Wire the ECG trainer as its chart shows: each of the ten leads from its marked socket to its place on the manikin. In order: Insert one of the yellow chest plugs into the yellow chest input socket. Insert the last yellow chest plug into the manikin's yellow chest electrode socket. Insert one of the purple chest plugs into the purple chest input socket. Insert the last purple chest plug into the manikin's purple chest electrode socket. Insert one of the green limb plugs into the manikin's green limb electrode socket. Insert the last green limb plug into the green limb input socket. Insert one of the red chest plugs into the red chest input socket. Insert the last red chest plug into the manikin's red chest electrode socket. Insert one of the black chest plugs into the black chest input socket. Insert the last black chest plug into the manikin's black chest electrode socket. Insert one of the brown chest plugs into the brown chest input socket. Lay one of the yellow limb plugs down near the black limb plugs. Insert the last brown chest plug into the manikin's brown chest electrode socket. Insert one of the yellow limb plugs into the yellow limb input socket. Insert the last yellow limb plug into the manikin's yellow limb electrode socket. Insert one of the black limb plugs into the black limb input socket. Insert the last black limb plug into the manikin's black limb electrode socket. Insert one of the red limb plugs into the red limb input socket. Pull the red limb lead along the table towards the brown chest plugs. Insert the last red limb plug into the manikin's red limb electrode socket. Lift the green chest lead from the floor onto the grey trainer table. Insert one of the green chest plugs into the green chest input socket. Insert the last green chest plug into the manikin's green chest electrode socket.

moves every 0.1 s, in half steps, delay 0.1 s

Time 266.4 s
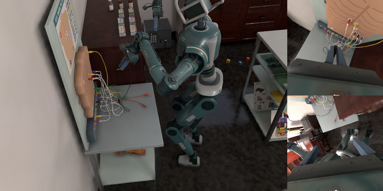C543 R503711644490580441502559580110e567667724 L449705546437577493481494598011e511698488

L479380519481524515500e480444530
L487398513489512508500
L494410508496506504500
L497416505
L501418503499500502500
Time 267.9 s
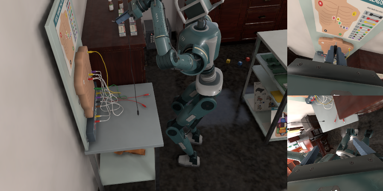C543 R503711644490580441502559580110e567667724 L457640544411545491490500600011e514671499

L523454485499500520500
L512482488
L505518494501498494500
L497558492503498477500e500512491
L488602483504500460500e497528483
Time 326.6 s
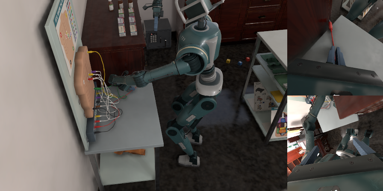C543 R503711643490580441502559580110e567667724 L463817616560572535550499414002e478742552

hold
L498500499
L497492492
L495490479
L494492463
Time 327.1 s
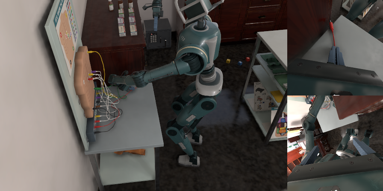C543 R503711644490580441502559580110e567667724 L462816614560572535550500414002e478741549

L495498451
L497498443
L501496440500500500500e503484450
L503496441
L503498441
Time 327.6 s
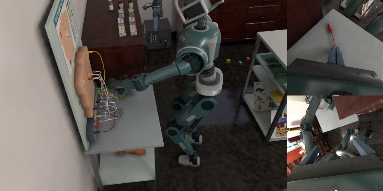C543 R503711644490580441502559580110e567667724 L461815600559572536551501414002e478738537

L505502440
L507502441
L507502441
L506502443
L508502444
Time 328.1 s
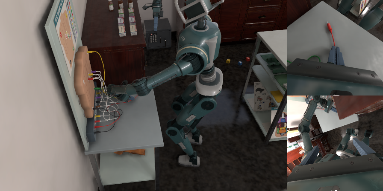C543 R503711644490580441502559580110e567667724 L463815584560572536551501414002e482737525

L509502446e511488465
L509502451
L505500462
L504502475
L502500487
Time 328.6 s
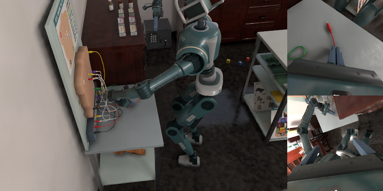C543 R503711644490580441502559580110e567667724 L464815573560572536551501414002e484735518

L500500496
hold
hold
hold
hold
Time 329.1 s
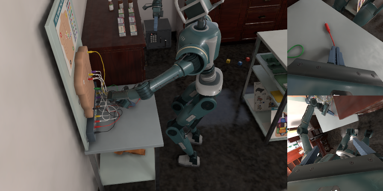C543 R503711644490580441502559580110e567667724 L464815573560572536551501414002e484735518

hold
hold
hold
hold
hold
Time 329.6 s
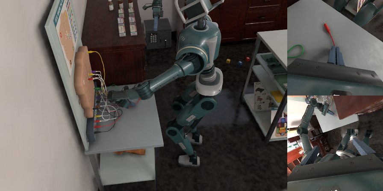C543 R503711644490580441502559580110e567667724 L464815573560572536551501414002e484735518

hold
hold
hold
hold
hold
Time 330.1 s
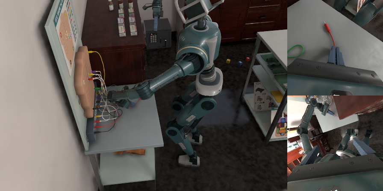C543 R503711644490580441502559580110e567667724 L464815573560572536551501414002e484735518

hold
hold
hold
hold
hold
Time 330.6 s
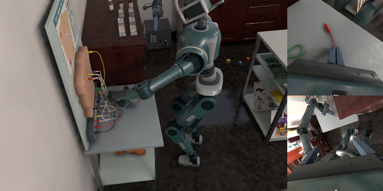C543 R503711644490580441502559580110e567667724 L464815573560572536551501414002e484735518

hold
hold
L500500500500500500514
hold
hold
hold
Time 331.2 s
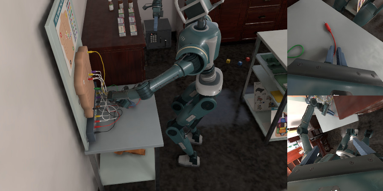C543 R503711644490580441502559580110e567667724 L464815573560572536551501414016e484735518

L500500500500500500508
L500488500
L502474501500500500517
L505468507499492502500
L510468516498480504500
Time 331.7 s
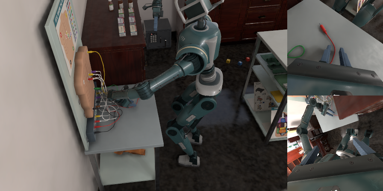C543 R503711644490580441502559580110e567667724 L465812573559572536551501414037e485733515

L521476535498460504500
L531486551499440502500e537478440
L534498557500432500500
L531508551504438497500
L524516537506456496500
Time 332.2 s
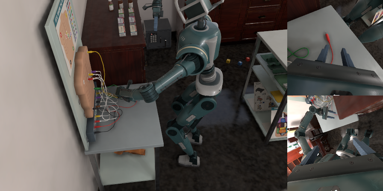C543 R503711644490580441502559580110e567667724 L471808584537574556583500445041e493729502

L513518520504478497500
L506514510503492499500
hold
L500502500500500500500
hold
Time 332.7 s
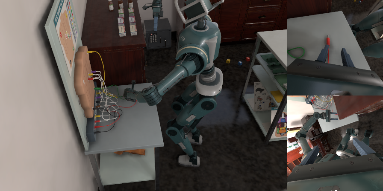C543 R503711644490580441502559580110e567667724 L474811588529572563591500458041e494731501

hold
hold
hold
hold
hold
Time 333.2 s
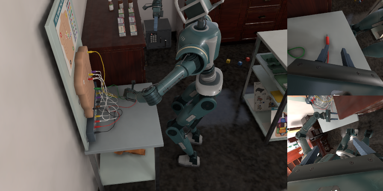C543 R503711644490580441502559580110e567667724 L474811588529572563591500458041e494731501

hold
hold
hold
hold
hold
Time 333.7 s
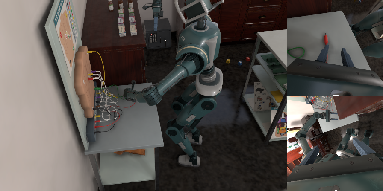C543 R503711644490580441502559580110e567667724 L474811588529572563591500458041e494731501

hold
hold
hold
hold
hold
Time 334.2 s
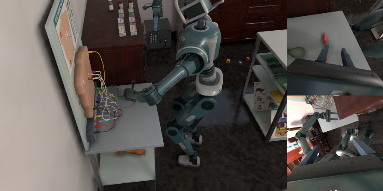C543 R503711644490580441502559580110e567667724 L474811588529572563591500458041e494731501

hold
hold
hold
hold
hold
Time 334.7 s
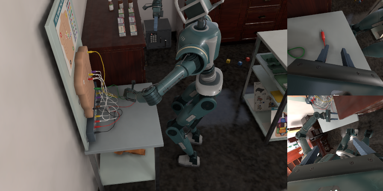C543 R503711644490580441502559580110e567667724 L474811588529572563591500458041e494731501

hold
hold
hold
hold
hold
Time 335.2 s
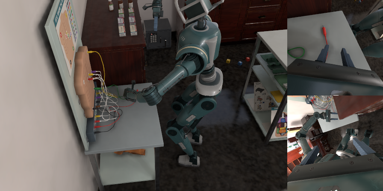C543 R503711644490580441502559580110e567667724 L474811588529572563591500458041e494731501

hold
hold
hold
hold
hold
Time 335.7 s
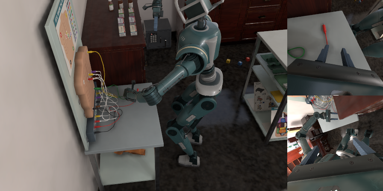C543 R503711644490580441502559580110e567667724 L474811588529572563591500458041e494731501

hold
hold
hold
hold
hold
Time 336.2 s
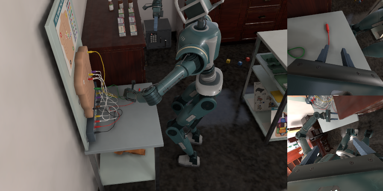C543 R503711644490580441502559580110e567667724 L474811588529572563591500458041e494731501

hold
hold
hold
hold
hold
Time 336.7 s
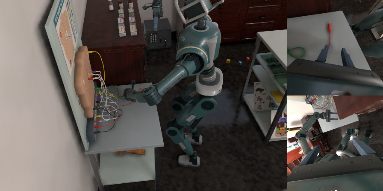C543 R503711644490580441502559580110e567667724 L474811588529572563591500458041e494731501

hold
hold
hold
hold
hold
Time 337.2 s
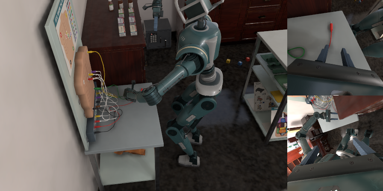C543 R503711644490580441502559580110e567667724 L474811588529572563591500458041e494731501

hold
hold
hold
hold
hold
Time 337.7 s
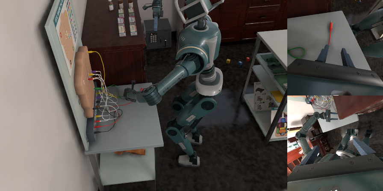C543 R503711644490580441502559580110e567667724 L474811588529572563591500458041e494731501

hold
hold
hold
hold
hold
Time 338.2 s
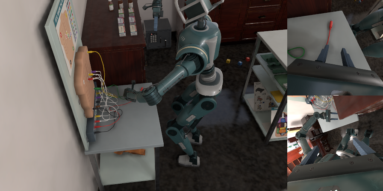C543 R503711644490580441502559580110e567667724 L474811588529572563591500458041e494731501

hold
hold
L501498503
L501486512
L502474528500498500500
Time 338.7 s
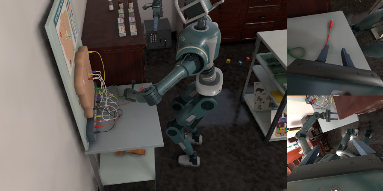C543 R503711644490580441502559580110e567667724 L474810589529572563591500458041e494730502

L503472562
L504482591500496500500e459496551
L506500597e455504563
L504516582501498498500e463512560
L504524551
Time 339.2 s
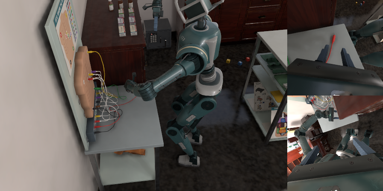C543 R503711644490580441502559580110e567667724 L475808609528572563592500460041e485731514

L502524523500498500500
L501516507
hold
hold
hold
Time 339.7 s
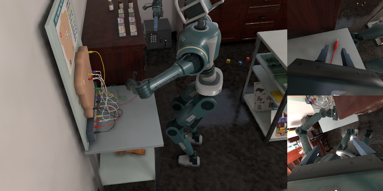C543 R503711644490580441502559580110e567667724 L476811612528572564592499461041e484733517

hold
hold
L506502510502512501479
L513504522502522501500
L513508522500520500500
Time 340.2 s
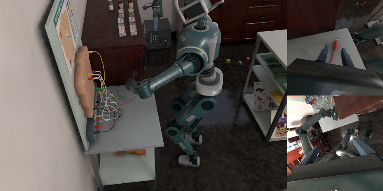C543 R503711643490580441502559580110e567667724 L476812613531572563590500456031e483734519

L508508515500514500500
L506514510
L507518508
L504520504
L502518501
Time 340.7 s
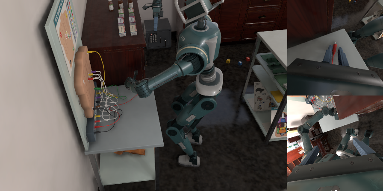C543 R503711644490580441502559580110e567667724 L479815617536572560585500448020e482738524

L500510500
L499504502
hold
hold
L500502500499500502500
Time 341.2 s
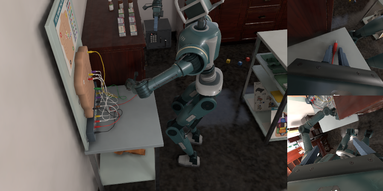C543 R503711644490580441502559580110e567667724 L479816617536571560585500448020e483738524

L500502500499500502480
hold
hold
hold
hold
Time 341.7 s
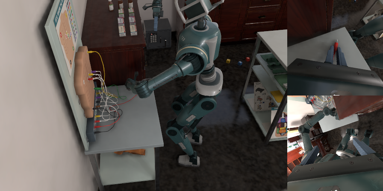C543 R503711644490580441502559580110e567667724 L479817617536572559585500448011e482738524

L498488499
L498466495502500501500
L498430486504506506500
L502402474504512515500e504434455
L503386463504522529500e511420447
L504390455505532538500e521426444
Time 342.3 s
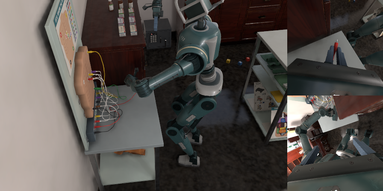C543 R503711644490580441502559580110e567667724 L479801613533574559582509443011e484725515

L505398449505542547500
L503404445505550554500
L502412443501556556500
L501420440501558556500
L500428437498562557500
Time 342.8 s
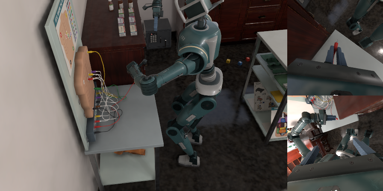C543 R503711644490580441502560580110e567666724 L479773597518584550533543416011e494712499

L495434437496564558500
L494438437492566556500
L492440436489568555500
L489444437487568554500
L486446435482572554500
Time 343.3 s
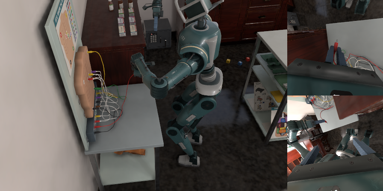C543 R503711644490580441502560580110e567666724 L477758582501591541465539415011e506708489

L484450434480572550500
L481452435478570549500
L478454436474570547500
L477452435471574546500
L476452432465576543500
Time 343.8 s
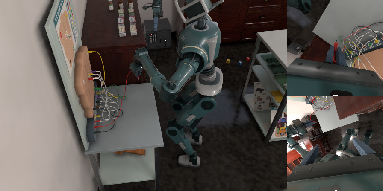C543 R503711644490580441502559580110e567666724 L473745565481594529411496455011e517708482

L474454436463572542500
L471456437460572540500
L469456437459570538500
L467456437455570536500
L464458437452568534500
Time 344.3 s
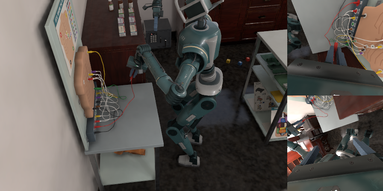C543 R503711644490580441502559580110e567666724 L464732546460591515415458532011e524710479

L460460440448566532500
L456460440446566529500
L450460439444564528500
L443460438442562527500
L434464440442556523500
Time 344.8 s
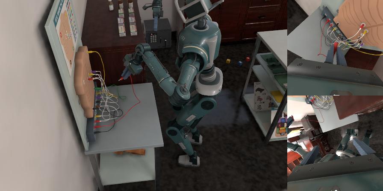C543 R503711644490580441502559580110e567666724 L451721530442582502463472589011e527710478

L418468444445548520500
L400474450459534515500
L386482459475518510500
L390492470488508505500e449476526
L402498482e451472527
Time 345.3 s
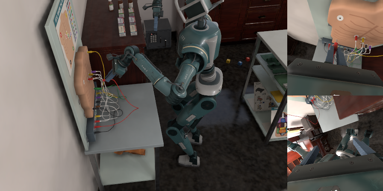C543 R503711644490580441502559580110e567666724 L428715519433574494490499600011e518707482

L427496490498500504500e462476523
L454500497
L478500500
hold
hold
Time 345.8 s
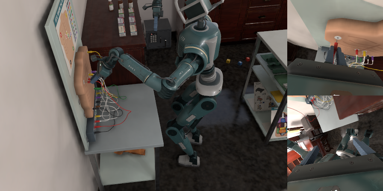C543 R503711644490580441502559580110e567667724 L414715517432573494491500600011e512704486

hold
hold
hold
hold
L495500502
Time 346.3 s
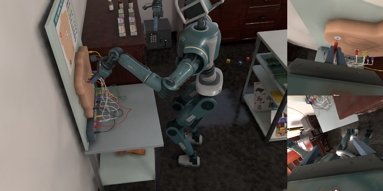C543 R503711644490580441502559580110e567667724 L414715517432573494491500600011e512704486

L490498502
L487498503
L488498501
L488500501
L487500500500500500500
